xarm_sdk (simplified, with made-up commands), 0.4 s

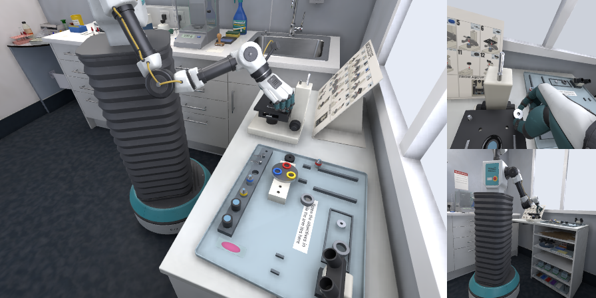R 526 -408 958, 30 18 -94, 51 -86 0, 7, tips 15 30 124, 16 61 125, 7 43 65, -10 40 58, -22 41 53. Base. Camera 207 -1083 1382, 11 76 -65, 99 -16 -3
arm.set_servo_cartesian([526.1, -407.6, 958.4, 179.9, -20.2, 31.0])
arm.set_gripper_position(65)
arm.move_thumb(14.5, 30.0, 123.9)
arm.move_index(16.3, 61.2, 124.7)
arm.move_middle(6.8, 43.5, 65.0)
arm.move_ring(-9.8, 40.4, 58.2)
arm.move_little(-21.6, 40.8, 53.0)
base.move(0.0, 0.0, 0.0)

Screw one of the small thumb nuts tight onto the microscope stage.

arm.set_servo_cartesian([525.5, -407.1, 957.8, 179.9, -19.6, -21.6])
arm.set_gripper_position(0)
arm.move_thumb(17.6, 44.6, 119.6)
arm.move_index(18.2, 46.6, 119.5)
arm.move_middle(6.8, 44.0, 63.3)
arm.move_ring(-9.9, 40.9, 56.9)
arm.move_little(-21.6, 42.1, 50.7)
base.move(0.0, -0.1, 0.0)
